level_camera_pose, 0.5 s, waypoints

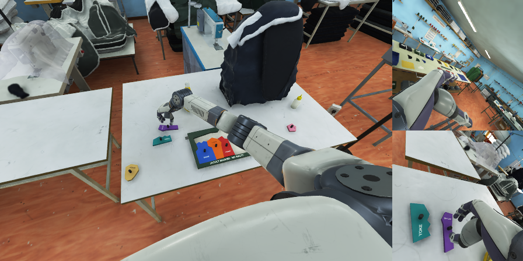R -158 650 568, 0 100 -1, -89 0 46, 35, tips 15 22 125, 24 72 126, 6 72 125, -10 40 66, -22 39 59. L -659 77 -186, -98 15 -9, -7 12 99, 96, tips 15 12 123, 21 -106 124, 4 -106 125, -13 -107 122, -28 -104 102. Head -24 52. Camera 711, 0 79 61, 100 0 0
R460662392500600499411500546035t500500500i500500500m500500500r500500500l500500500 L335519203402515491493512599096t500500500i500500500m500500500r500500500l500500500 E500500

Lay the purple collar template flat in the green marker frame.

R460666392501600501411500547024t500506500i500494500m500495500
